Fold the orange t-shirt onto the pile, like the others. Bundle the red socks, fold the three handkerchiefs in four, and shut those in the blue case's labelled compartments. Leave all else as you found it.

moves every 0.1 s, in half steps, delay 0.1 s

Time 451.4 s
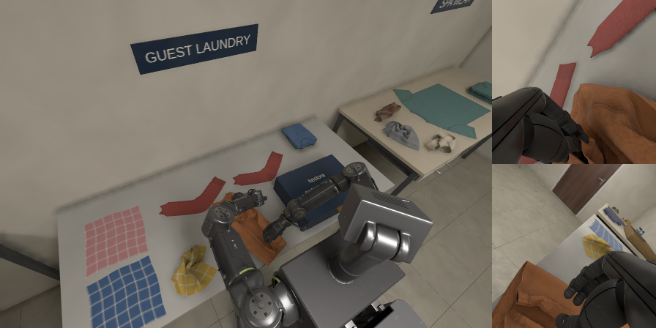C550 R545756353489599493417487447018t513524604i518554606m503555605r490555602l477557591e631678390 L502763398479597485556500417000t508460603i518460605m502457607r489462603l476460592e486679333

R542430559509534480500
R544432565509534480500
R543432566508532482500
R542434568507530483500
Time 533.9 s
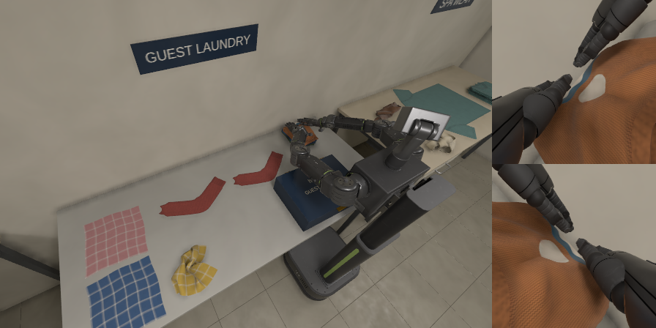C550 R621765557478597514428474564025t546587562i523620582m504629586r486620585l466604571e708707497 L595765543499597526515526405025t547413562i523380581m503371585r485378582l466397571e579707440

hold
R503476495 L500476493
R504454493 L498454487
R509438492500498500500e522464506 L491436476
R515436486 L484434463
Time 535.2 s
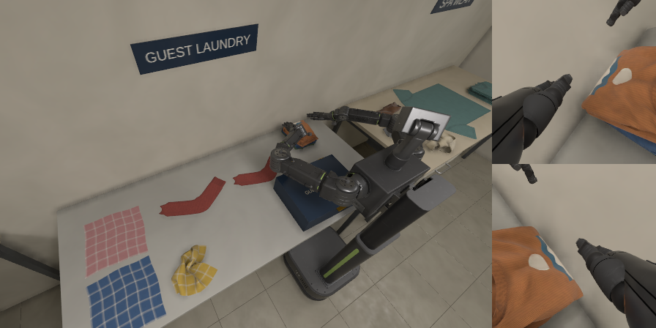C550 R635744549482598511422479559025t546587562i523620582m504629586r486620585l466604571e727695495 L582743515499598520513520403025t547413562i523380581m503371585r485378582l466397571e547695418

R548468470498492496500 L455464402491504499500e447468423
R549468471498492496500 L455464402489502498500e453464422
R549468471497494494500 L457464403489502498500e458466418
R549468471497492494500 L458464402489502498500e462468413
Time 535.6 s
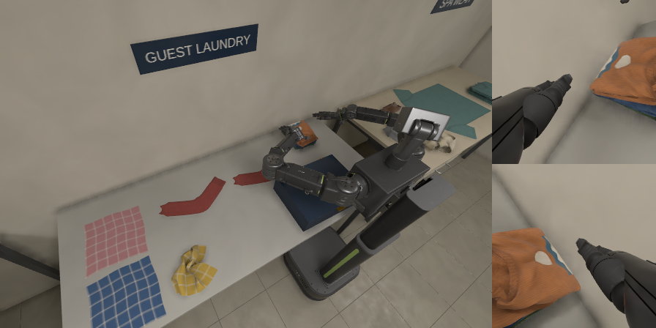C550 R643740545483598510419481556025t546587562i523620582m504629586r486620585l466604571e733692493 L575738500499599516511516402025t547413562i523380581m503371585r485378582l466397571e540691407

R547468472 L458464402491502499500
R547468472498492496500 L456464400491502499500
R547468472498492496500 L457464403491504499500
R549468471497492494500 L457464403490504501500
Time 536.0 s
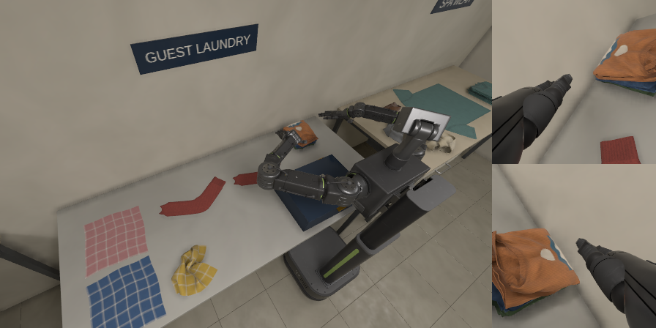C550 R652733539486599508416484552025t546587562i523620582m504629586r486620585l466604571e743689487 L567731481500599511510511401025t547413562i523380581m503371585r485378582l466397571e532686386

R549468471497494494500 L457464403490502501500
R549468471498494496500 L457464403491502499500
R547468472498492496500 L455464402491502499500
R547470472498492496500 L457464403491502499500
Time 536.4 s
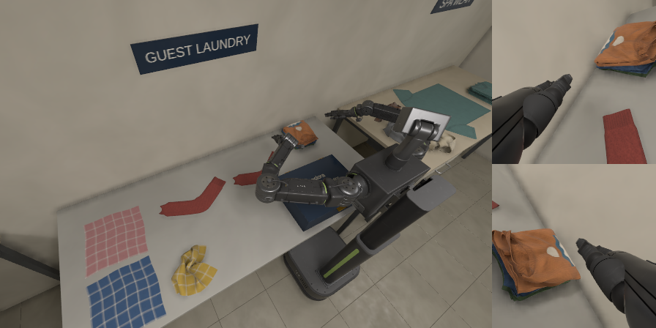C550 R660729535488599506414486549025t546587562i523620582m504629586r486620584l466604571e748687483 L560725466499600507509507401025t547413562i523380581m503371585r485378582l466397571e531683373

R546470473497492494500 L457466406491502499500
R543472474497494494500 L461468412491502499500
R538474478498494496500 L465470422491502499500
R532478481499496497500 L471476435
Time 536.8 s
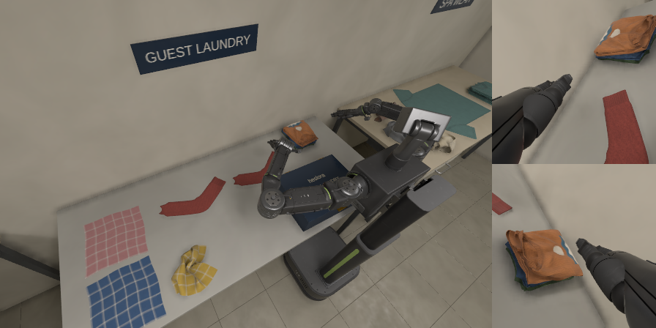C550 R668723529491600504411490545025t546587562i523620582m504629586r486620584l466604571e755685477 L552719449499600502507503400025t547413562i523380581m503371585r485378582l466397571e534682352

R521486487 L481484457496502500500
hold
hold
hold
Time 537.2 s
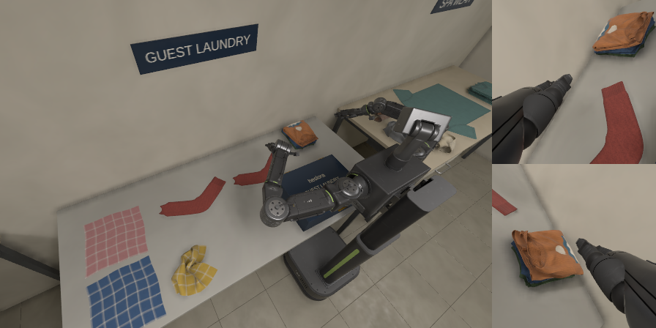C550 R671721528492600504411491544025t546587562i523620582m504629586r486620584l466604571e757684475 L549717443499600501507501400025t547413562i523380581m503371585r485378582l466397571e535682347

hold
hold
hold
R503500499
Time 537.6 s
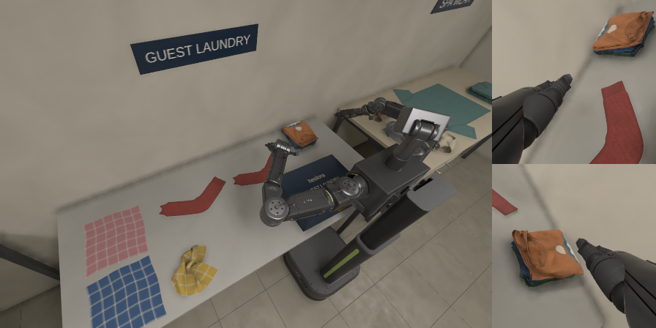C550 R671722528492600504411491544025t546587562i523620582m504629586r486620584l466604571e757684475 L549717444499600500507501400025t547413562i523380581m503371585r485378582l466397571e535682347

R503500499r500502497 L503500499
hold
hold
hold
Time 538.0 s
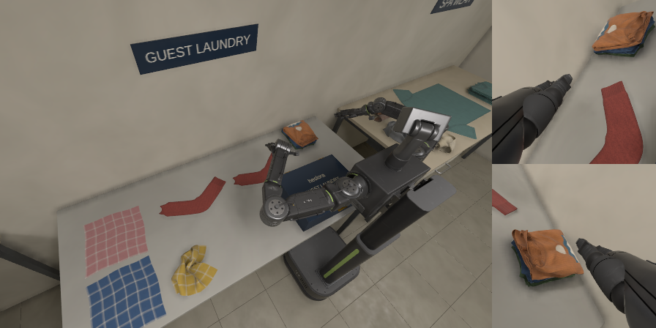C550 R671722528492600504411491544025t546587562i523620582m504629586r486620584l466604571e757684475 L549717444499600500507500400025t547413562i523380581m503371585r485378582l466397571e535682347

Rr499502497
B500504500
B500511500
B500520500
Rr500502497 B500528499
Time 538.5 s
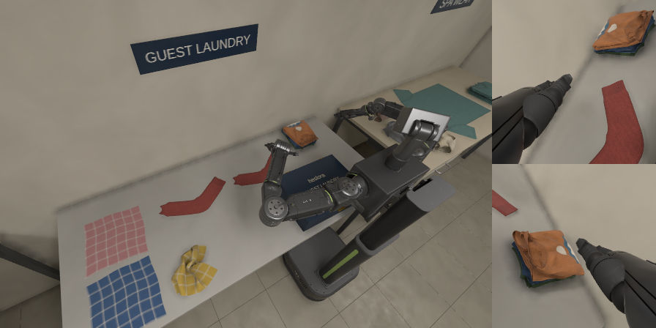C550 R670722527491600504411491545025t546587562i523620582m504629586r485620585l466604571e756684474 L548717443499600500507500400025t547413562i523380581m503371585r485378582l466397571e533682346

B500536499
L496500495 B500543499
B500550500
B499556499
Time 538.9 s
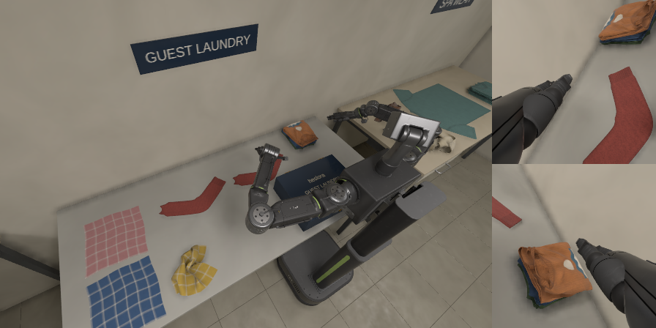C550 R656722519492600504411491545025t546587562i523620582m504629586r485619585l466604571e743684467 L533717435499600500506500400025t547413562i523380581m503371585r485378582l466397571e521682339

B499561499
B500565499
B500568499
B500571499
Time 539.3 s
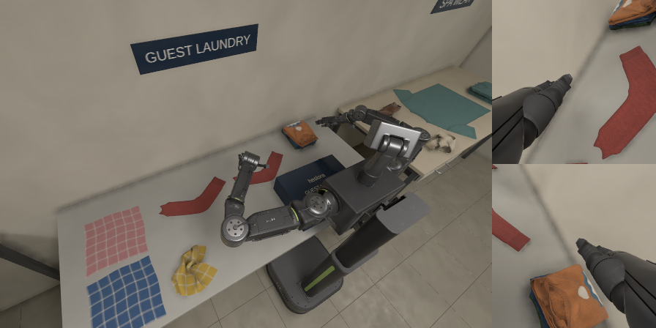C550 R633722506492600504411491545025t546587562i523620582m504629586r485619585l466604571e722684454 L511717422499600500506501400025t547413562i523380581m503371585r485378582l466397571e499682327

B500572499
B500573499
B499572499
B499570499
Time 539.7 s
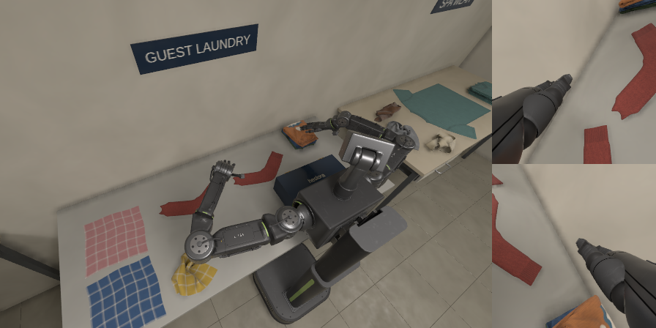C550 R607722491492600504411491545025t546587562i523620582m504629586r485619585l466604571e696684439 L485717408499600500506500400025t547413562i523380581m503371585r485378582l466397571e473682313

B500567499
B500564499
B500560499
B499554499
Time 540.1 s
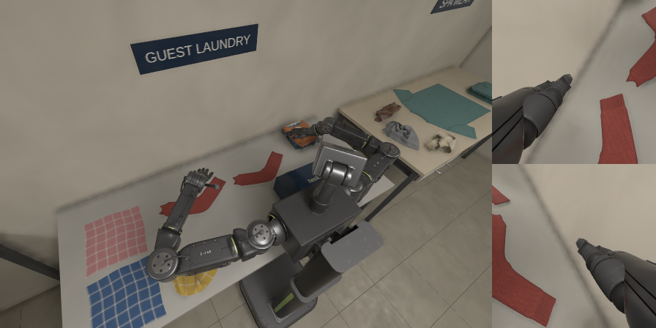C550 R581722476492600504411491545025t546587562i523620582m504629586r485620585l466604571e666684422 L458717393500600500505500400025t547413562i523380581m503371585r485378582l466397571e443682297

B500548499
B500541500
B500533500
B499525500
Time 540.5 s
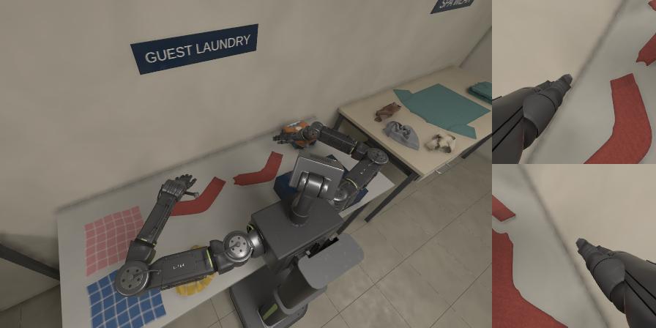C550 R565721467492600504411491546025t546587562i523620582m504629586r485620585l466604571e651684413 L442717384500600501505501400025t547413562i523380581m503371585r485378582l466397571e427682288

B500518499
B500510500
hold
hold
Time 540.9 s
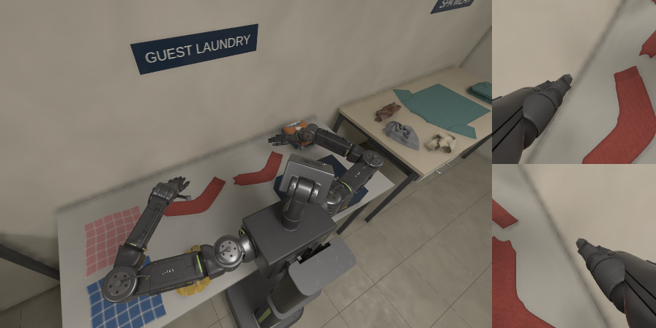C550 R561722465492600504411491546025t546587562i523620582m504629586r485620584l466604571e647684411 L438717382500600501505501400025t547413562i523380581m503371585r485378582l466397571e423682286

hold
hold
hold
hold
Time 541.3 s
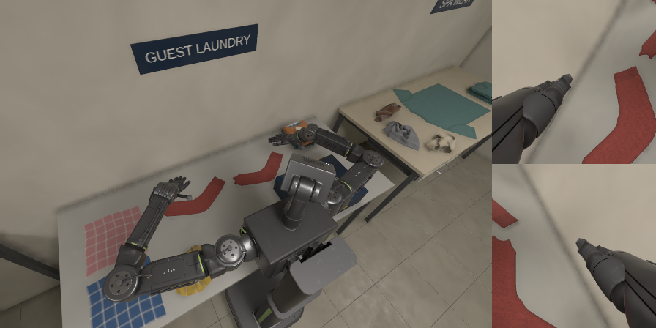C550 R562722465492600504411491546025t546587562i523620582m504629586r485620584l466604571e647684411 L438717382499600500505500400025t547413562i523380581m503371585r485378582l466397571e423682286

Lt503502501i499501502m500501501
Lt517518511i498509509m500507506r501502503l501500501
Lt517543527i497516515m500519514r502510509l502503504
Lt498567539i496524518m500528517r503517514l505508509
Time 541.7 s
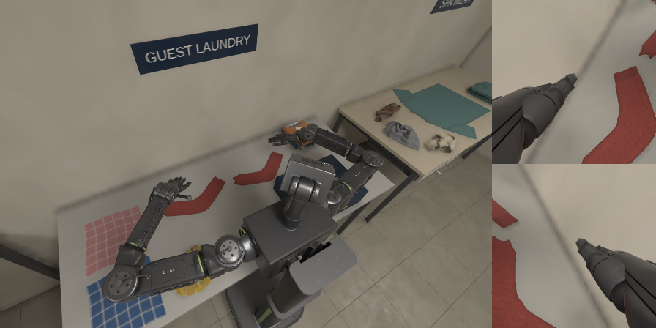C550 R561722465492600504411491546025t546587562i523620582m504629586r485620584l466604571e647684411 L438717382499600500505500400028t556420567i521384587m503375589r485379583l467397571e423682286

Lt460578533i497522514m500527513r503523515l507510510
Lt454561518i498517509m500522507r503521511l508510509
Lt461538503r502516507l505507506
Rr500502497 Lt481516498l502503503
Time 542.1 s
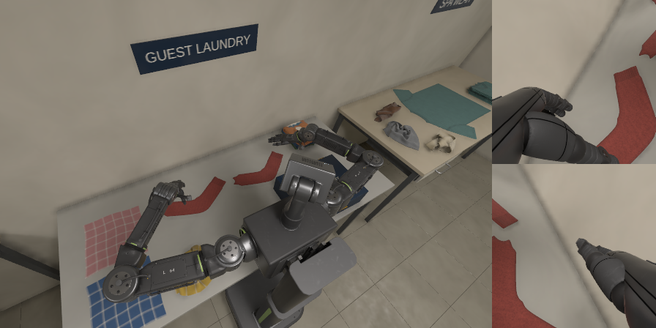C550 R561722465492600504411491546025t546587562i523620582m504629586r485620584l466604571e647684411 L438717382499600500505500400081t522504605i518410604m503408605r489406601l475408583e423682286

Lm500502500l501504503
Rm500501498r500501498 Lt496502499
Rt509493504i499496504m500499500
Rt520472518i497487513m500490509r501496503l500499501
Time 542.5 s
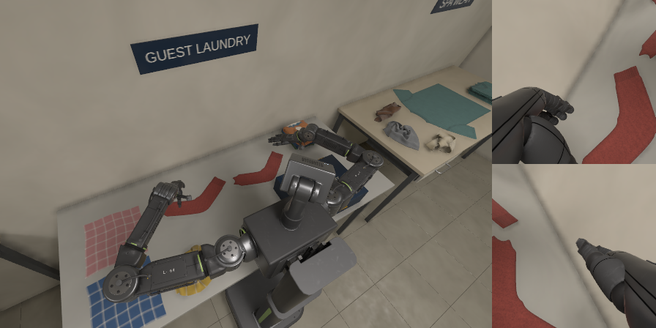C550 R561722465492600504411491546025t547587563i523620582m504629585r485619585l466604571e647684411 L438717382499600500505500400081t513510603i518411604m503410605r490410602l476412586e423682286

Rt513447532i496477518m500477516r502490509l503494507
Rt484427538i496477516m500469516r503478514l506489511
Rt451425527i497481511m500472512r503476512l508489511
Ri499489506m500481506l507489509
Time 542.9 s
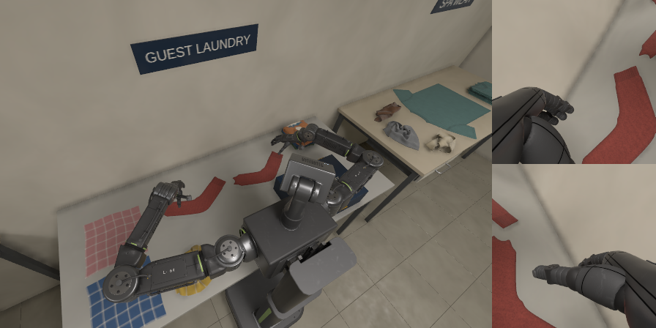C550 R561722465492600504411491546058t555530599i519597600m504603602r488603598l470597579e647684411 L438717382499600500505500400081t512510603i518411604m503410605r490410602l476412586e423682286

Rt470471500m500491502
Rt491489497
Rt495496499
R502502501t497506501i500496501m500495500r500495500l501497502 L507502504500502500500t500490501i500508501m500505500r500505500l501503502
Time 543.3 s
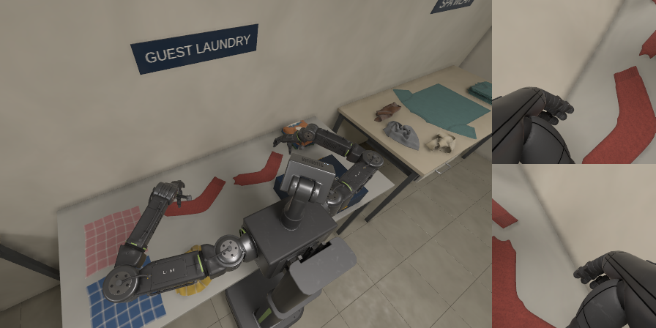C550 R561722465492600504411491546081t516490604i518588605m504590605r489590602l475588585e647684411 L438717382499600500505500400081t512510603i518411604m503410605r490410602l476412586e423682286

R503508511501496498500t497512501i500491500m500490500r500490500l501493504 L519510518500508500500t500485501i500513501m500510500r500510500l501507504
R504518521501492498500t499516501i500489500m500487500r500488500l501491505 L535520536500516500500t500484501i500515501m500512500r500512500l501509504
R505526531504486498500t499512500m500488500r500489500l501492504 L546528552500526500500t500486500i500512500m500512500r500512500l500509504
R505530535505484496500t500511499i500492499m499488500r500488500l501491503 L553534563500532500500t500488500i500512500m500512500r500512500l500508503
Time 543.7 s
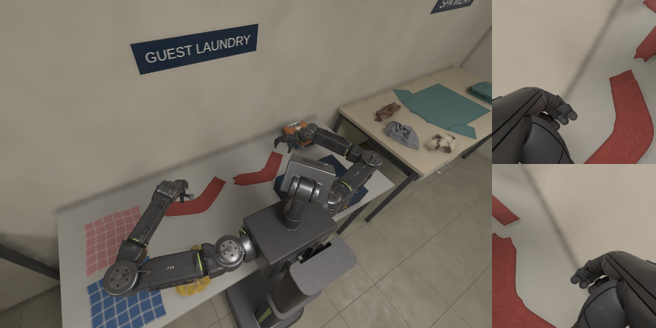C550 R562724467493600504410491543063t513503605i518577606m504579605r489580602l477581589e646685412 L442719386499600500499500400061t512496604i518425605m503421605r490420602l477420590e422682290

R507532539506482494500t500505500i500488500m499488500r500488500l500489502 L559536569500536500500t500494500i500506500m500512500r500512500l500509502
R507534539506480494500t500506500i500493500m500490500r500490500l500492501 L563538571500538500500t500495500i500505500m500510500r500507500
R509534540505480496500t500505500i500495500m500495500r500495500l500495500 L566538573501538498500i500503500m500505500r500505500l500504500
R508536542505480496500t500503500m501500500r500497500l500496500 L566540573503538499500i500502500m500500499r500503500l500504499e500510599
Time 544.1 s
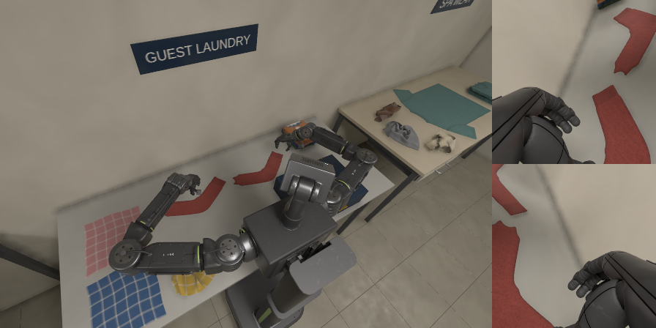C550 R563731476495600506405493530042t513512604i518567605m503565605r489566602l477569592e641687416 L454727400500600499475499403040t512486604i518434605m503435605r490433602l477430592e419684309

R508536542505482496500t501517497i500491499m500497499l500497500 L566540573503538499500t501485498i500509499m500503499
R508536542506482494500t500501500i500498500m500499500 L566540573502538501500t500499500i500501500m500501500l500501500
R506536541506482494500t501514497i500492499m500495499 L566540573500538500500t501488498i500507499m500505500l500501500
R506534541506482494500t499493501i500503501m500500501 L566538573503538499500t500507501i500497500m500500501
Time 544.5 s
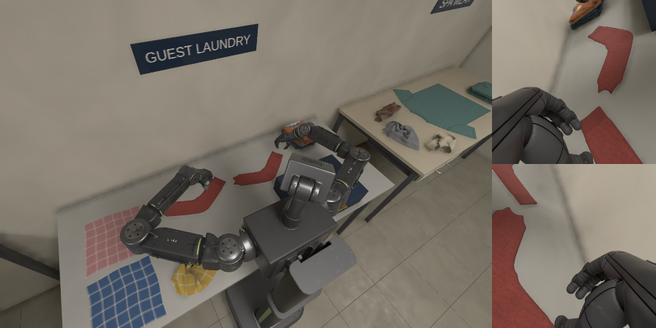C550 R565737483497600508402495520030t513520604i518562605m503564605r489565602l477566592e638688419 L464733412500600500456499410030t513479604i518439605m503436605r490435602l477433592e420686322

R506536541506482494500 L566540573501536498500i500497500
R507536539506482494500 L565540572503536499500
R506536538505482496500m500501500 L566542570502536501500
R505540535505484496500 L565544568502534501500e551528592
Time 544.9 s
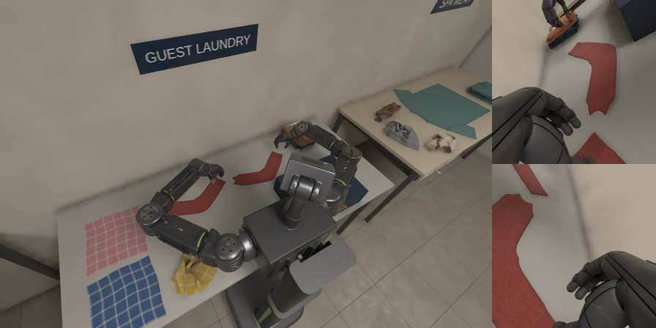C550 R566744491499599511400499508037t512515604i518564606m504564605r489565602l477566592e629692425 L477741427500600499434499425036t513485604i518436605m503436605r490435602l477434592e428692344

R504542530504488498500 L565550563503524499500e553526584
R502548524 L566554557503512499500e555530576
R501550519 L568560551e555534564
R499552518 L568562546
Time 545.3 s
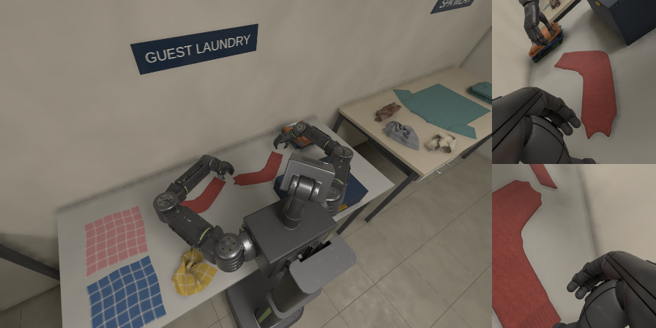C550 R567753497500599512400499502037t512515604i518564606m504564605r489565602l477566592e623697428 L489751438500600499426500432037t513485604i518436605m503436605r490435602l477434592e437697358

R500552516501500498500 L564560544
R499548513 L560556540
R498544511 L552550535
R498532508 L541540526
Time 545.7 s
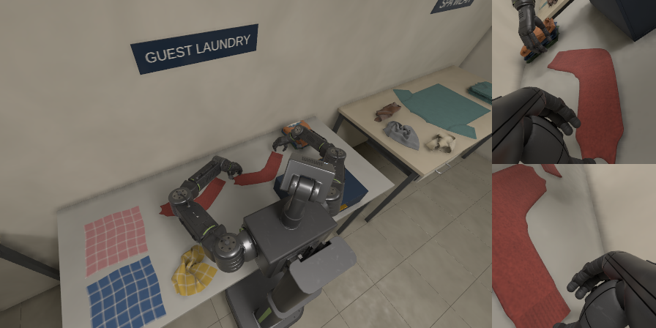C550 R567761500500599512400500502037t512515604i518564606m504564605r489565602l477566592e618700429 L499760444500600499426500432037t513485604i518436605m503436605r490435602l477434592e445702365

R498518503 L524522514
hold
L501500498
hold
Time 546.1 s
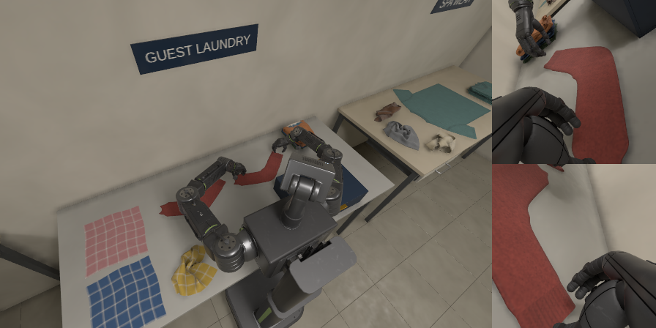C550 R567764501500599512400500502037t512515604i518564606m504564605r489565602l477566592e615703430 L504764447500600500427500432037t513485604i518436605m503436605r490435602l477434592e451705368

L499500497500500500500
hold
hold
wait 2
R498496496 L498496496
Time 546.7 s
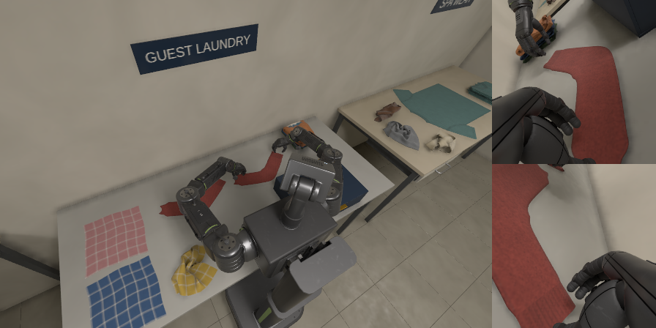C550 R567764501500599512400500502037t512515604i518564606m504564605r489565602l477566592e615703430 L504765447500600500427500432037t513485604i518436605m503436605r490435602l477434592e451705369

hold
L497498498
R499498495
hold
hold
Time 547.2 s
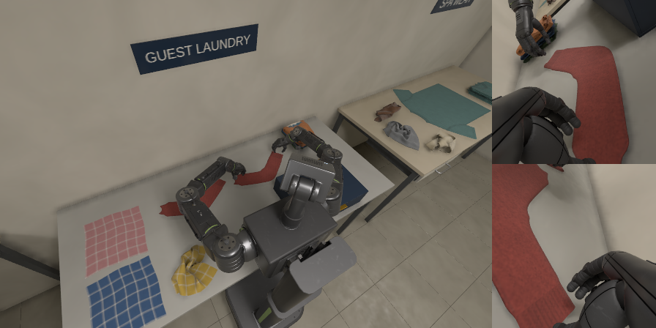C550 R566764501500599512400500502037t512515604i518564606m504564605r489565602l477566592e615703430 L503764447500600500427500432037t513485604i518436605m503436605r490435602l477434592e451705368

R499504497 L500504496
R499510497501500503500 L500512496
R499522497500500504500 L499522497
R500528496499500506500 L499530497
